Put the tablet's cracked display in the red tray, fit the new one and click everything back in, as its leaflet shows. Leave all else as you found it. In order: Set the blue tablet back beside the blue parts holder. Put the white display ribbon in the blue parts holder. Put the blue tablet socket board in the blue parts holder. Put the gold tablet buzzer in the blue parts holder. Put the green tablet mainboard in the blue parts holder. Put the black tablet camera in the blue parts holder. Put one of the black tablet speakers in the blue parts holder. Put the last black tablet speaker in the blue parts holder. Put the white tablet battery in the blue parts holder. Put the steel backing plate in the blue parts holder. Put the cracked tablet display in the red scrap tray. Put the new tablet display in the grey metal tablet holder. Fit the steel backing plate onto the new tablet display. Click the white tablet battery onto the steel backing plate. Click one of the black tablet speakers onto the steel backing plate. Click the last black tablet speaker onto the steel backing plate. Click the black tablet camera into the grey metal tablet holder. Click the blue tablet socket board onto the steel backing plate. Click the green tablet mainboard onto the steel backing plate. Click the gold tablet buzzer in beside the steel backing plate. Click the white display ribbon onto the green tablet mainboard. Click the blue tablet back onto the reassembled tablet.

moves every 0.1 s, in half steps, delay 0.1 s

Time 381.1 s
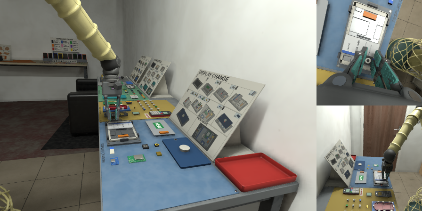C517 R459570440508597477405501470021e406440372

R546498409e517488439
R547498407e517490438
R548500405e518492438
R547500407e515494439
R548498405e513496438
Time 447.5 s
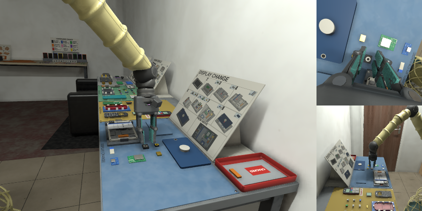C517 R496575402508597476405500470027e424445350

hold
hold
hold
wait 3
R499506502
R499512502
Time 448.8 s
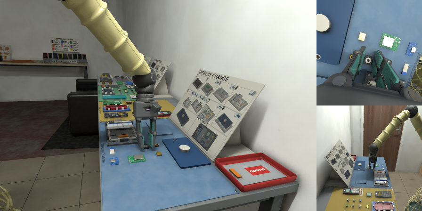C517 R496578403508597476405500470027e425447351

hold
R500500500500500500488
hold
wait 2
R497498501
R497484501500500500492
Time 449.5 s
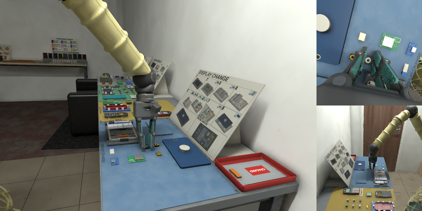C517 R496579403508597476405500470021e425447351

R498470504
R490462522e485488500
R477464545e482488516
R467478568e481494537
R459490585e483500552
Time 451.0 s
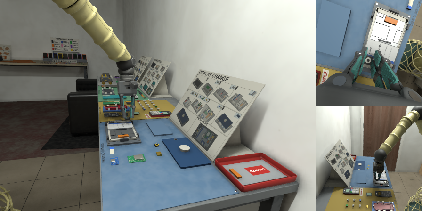C517 R471571453508597476405500470021e413449383

R498512505
hold
hold
hold
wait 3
R499504502
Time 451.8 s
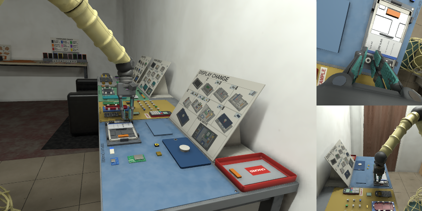C517 R470573454508597476404500471021e413450384

R499508502
R499510502501498498500
R498508499
R498508499500500500500
R500510500
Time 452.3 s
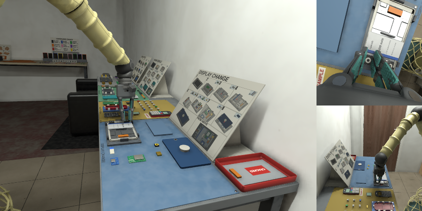C517 R470575454509597476405501470021e413450385

R500512500
R500514500
R500514500
hold
R500510500
R500506500
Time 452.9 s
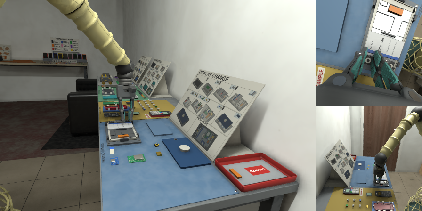C517 R470575454508597477405501470021e414450385

R500504500
hold
hold
R500498500
R500492500
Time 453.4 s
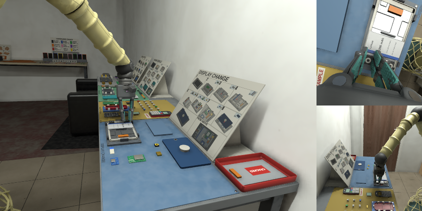C517 R470575454508597476405501470021e413450385

R500488500
R500486500
hold
hold
R500500500
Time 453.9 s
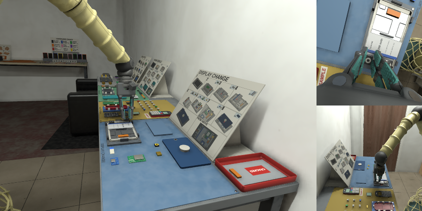C517 R470573454508597476405501470021e412449384

hold
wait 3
R499502497510500502500e517496473
R499504497517500506500
R500506496515500505500
R499508497
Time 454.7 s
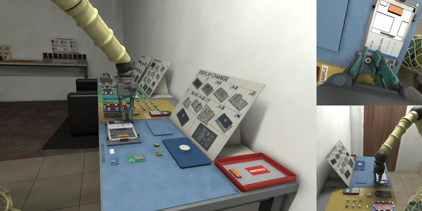C517 R470574454506599485405501470021e416449378

R499508502
R499508502
R500510500
R498512499
R500514500
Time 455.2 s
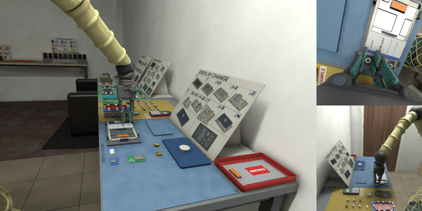C517 R470575454506599485405501470021e416449378

R500520500
hold
hold
R499514497
R499508497
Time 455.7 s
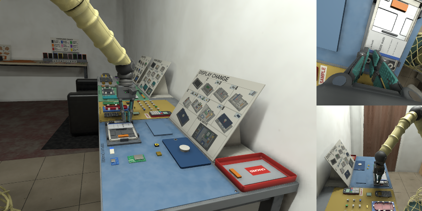C517 R470575454506599486405501470014e417449378

R499506497
hold
hold
R501500498
R501494498e501500498
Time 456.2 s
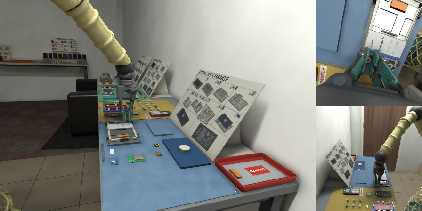C517 R470575454505599486405501470013e416449378

R500490500e500498496
R500488500498500499503
R500490500498500499503
hold
R500500500
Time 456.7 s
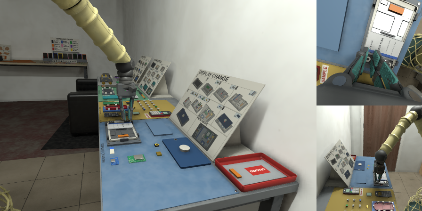C517 R470573454506599484405501470016e416448378

hold
R500500500500500500491
R502500496496500498500
R503500493494500499500
R502500492492500498500
R502500492493500497500
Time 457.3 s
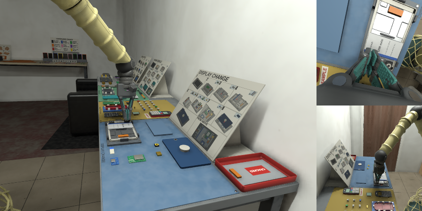C517 R470573453506598481405501470004e415448380

R502500492493500497500
R501502494494500499500
R502508496496500500500
R501510498
R500512500
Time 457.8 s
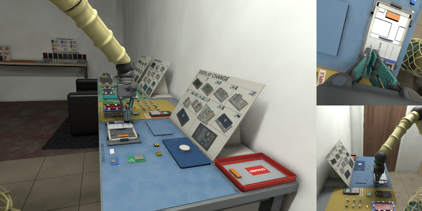C517 R471574451508597476405500470004e413449382

R498512499
R498516499500500500497
R500518500
hold
R500514500
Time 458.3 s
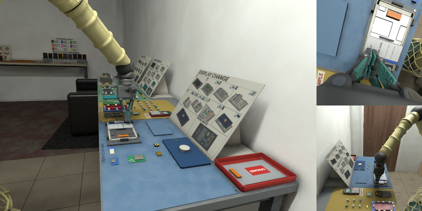C517 R471575451508597477405501470001e414449383

R500508500
R501502498498500499507
R501500498498500499497
hold
R498502499500500500506
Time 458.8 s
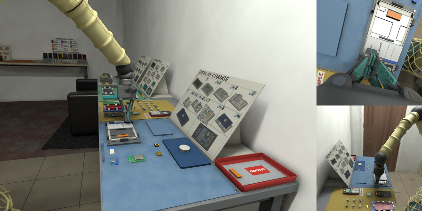C517 R471575451508597477405501470000e413449383

hold
hold
hold
R500502500
hold
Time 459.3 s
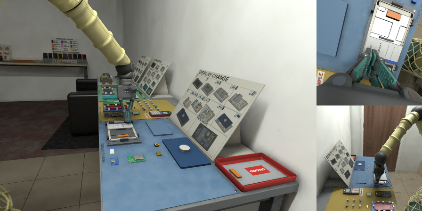C517 R471575451508597477405501470001e413449383

hold
hold
R501488498500500500513
R504478495
R517476477
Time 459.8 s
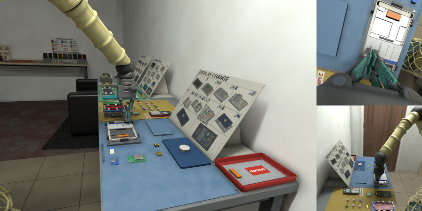C517 R471573451508597477405501470008e413448382

R533484456
R549492437e523494454
R558496425e529498447
R561500420e528500449
R561500420e528500449
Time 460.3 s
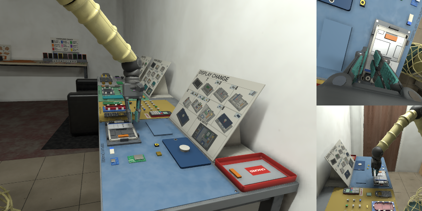C517 R483570436508597477405501470019e418447370

R562498418498500499500e528502449
R561500420e525504450
R561500420e524506452
R560500422e523506454
R550508435e523510464
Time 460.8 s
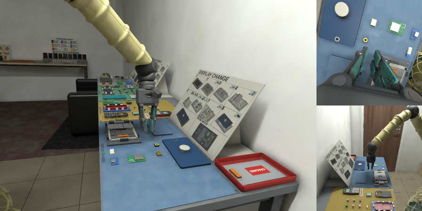C517 R500570414508597477405500470019e426448355

R538518451e520512476
R521526474e515512491
R506524492
hold
R499504502
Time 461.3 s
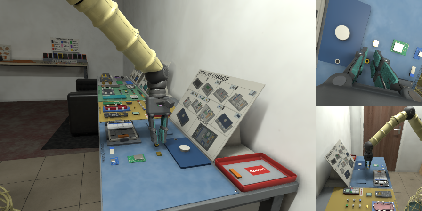C517 R507576405508597476405500470019e429451353

hold
hold
hold
hold
hold
R500506500
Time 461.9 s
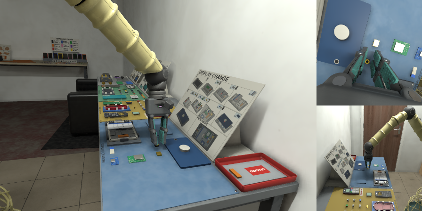C517 R507576405508597476405501470019e429451353

R499512502
R499514502
R500512500
hold
R498502499
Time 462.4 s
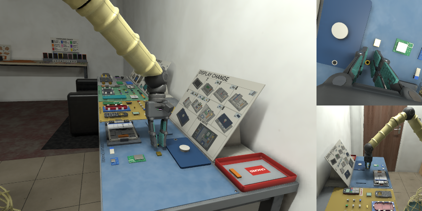C517 R507579405508597476405501470019e430452354

hold
hold
R500500500500500500490
hold
hold
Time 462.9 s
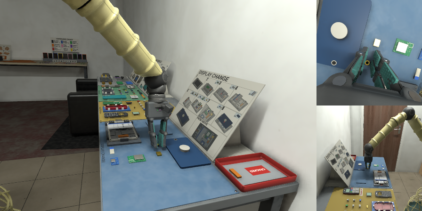C517 R507579405508597476405501470016e430452354

hold
R500496500
R500482500500500500493
R496466505e489488491
R478458523e479482502
R460464545e470478517
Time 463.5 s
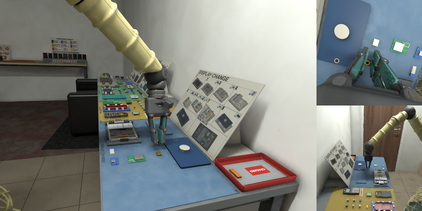C517 R505573407508597477405501470015e428449353

R440478565e466480535
R429492573e468486545
R426500576e469490549
R425500578e469492549
R425500578e469494549
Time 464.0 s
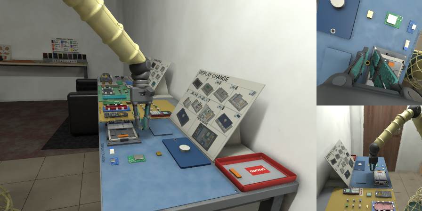C517 R486570426509597476405501470015e418445365

R425500578e469494549
R428500577e469496548
R428500575e469500548
R436502568e472502542
R449504554e480504535
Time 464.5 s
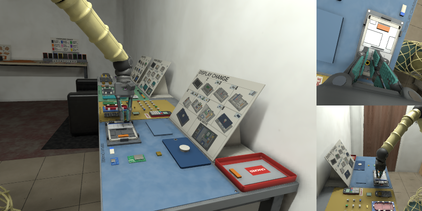C517 R467570446508597476405501470015e409444379

R467512533e491506524
R484518517
R496512505
hold
hold
